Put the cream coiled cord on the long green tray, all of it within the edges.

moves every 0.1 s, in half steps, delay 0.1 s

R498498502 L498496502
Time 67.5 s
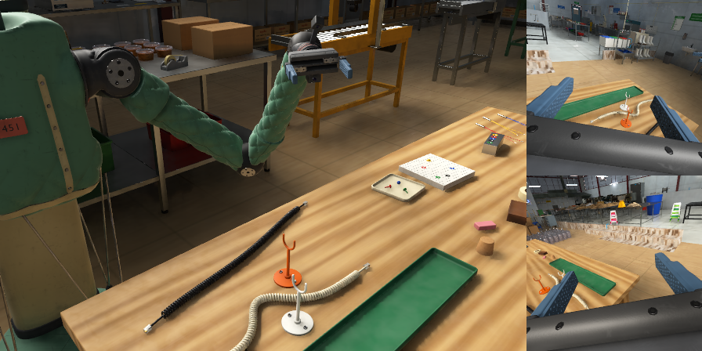C527 R417568329599507486487488402110e264640354 L532563487510507401401508490110e485663597

L499498494502500500500
L499502484504502501500
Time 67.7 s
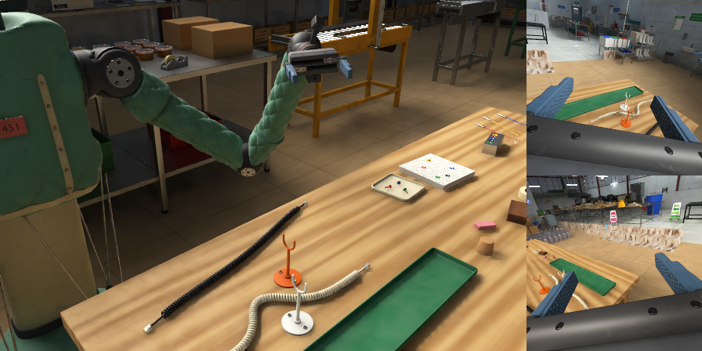C527 R417568329599507486487488402110e264640354 L532563487510508401401507490110e485663597

L502510468508504500500
L506520452512506500500
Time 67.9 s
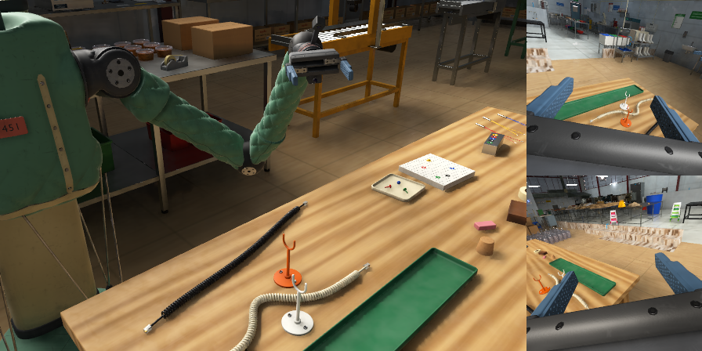C527 R417568329599507486487488402110e264640354 L532564485509509401401507491110e486662597

L509532435518508502500
L510544420522510500500
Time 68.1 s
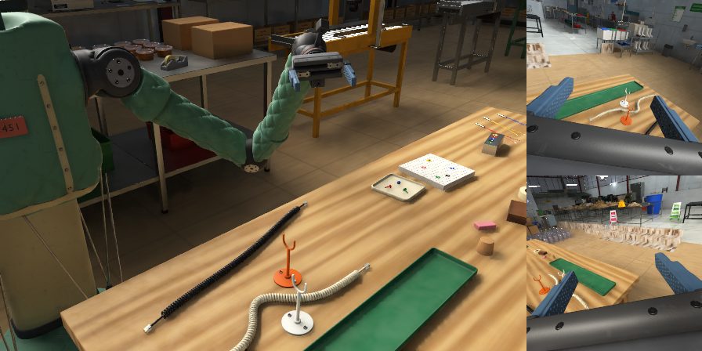C527 R417568329599507486487488402110e264640354 L533566479507514401400507494110e489660597

L513554415524510501500
L513564415524510501489e542460474
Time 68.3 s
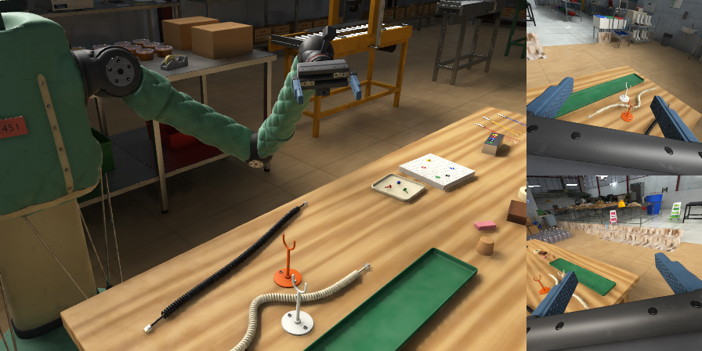C527 R417568329599507486487488402110e264640354 L535573468502525403400507500110e495652597

L515570417524510501500e540468465
L514574419524510501476e537472459
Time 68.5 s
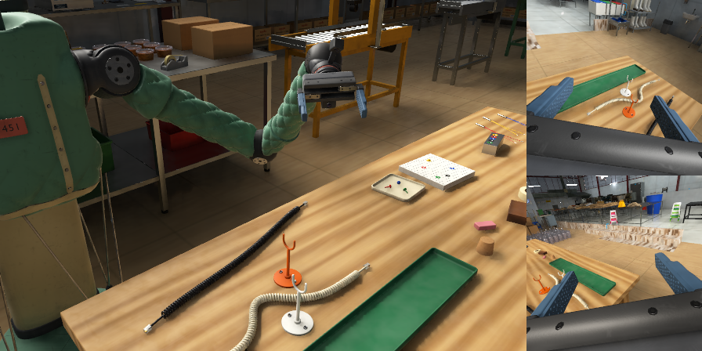C527 R417568329599507486487488402110e264640354 L536580459499533405400507504106e499649594

L514578423524510501500e534478454
L511580427524510501489e529488447
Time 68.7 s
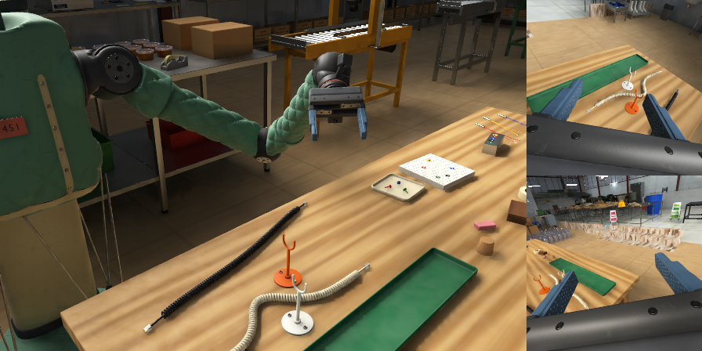C527 R417568329599507486487488402110e264640354 L538589451495541409400506508086e502646590

L510584429522508500500
L510586429520508500495
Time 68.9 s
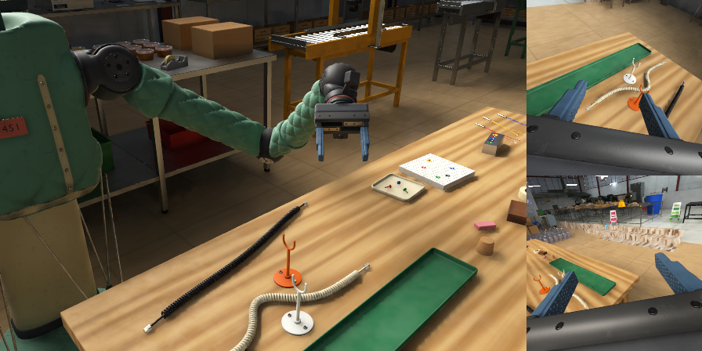C527 R417568329599507486487488402110e264640354 L540598443492548413401505512075e505646585

L509586435518508502500
R498496502 L509588436518508502500
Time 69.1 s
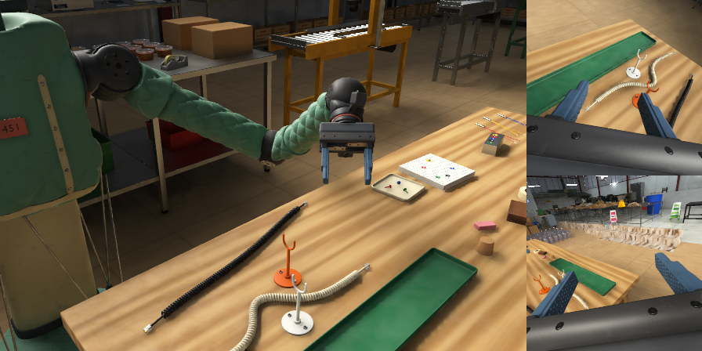C527 R417568329599507486487488402110e264640354 L540604438490552415401504514070e505646582

L504590440516506501500e503518437
L502588441515506499500e499522436
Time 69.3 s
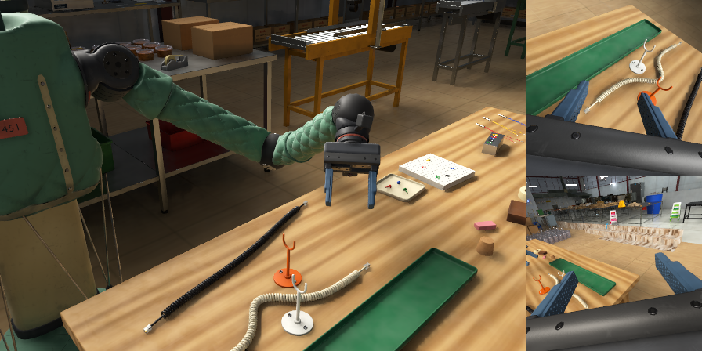C527 R417568329599507486487488402110e264640354 L541614431487557419402502517070e506647577

L500584449512504500500e497522444
L499574455510504500500e497520453
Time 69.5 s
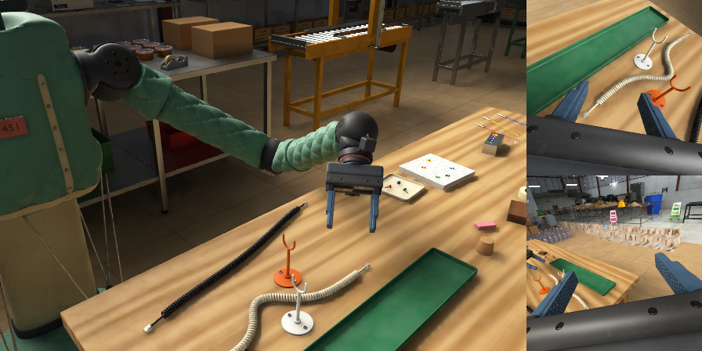C527 R417568329599507486487488402110e264640354 L542626424485562423402501520070e506650569

L497560465506502499500e493520462
L497548473
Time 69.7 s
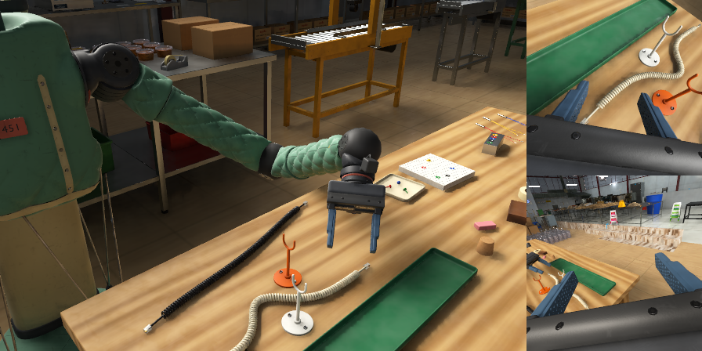C527 R417568329599507486487488402110e264640354 L542633420484564425402500521070e506652566

L496534481
L496524489
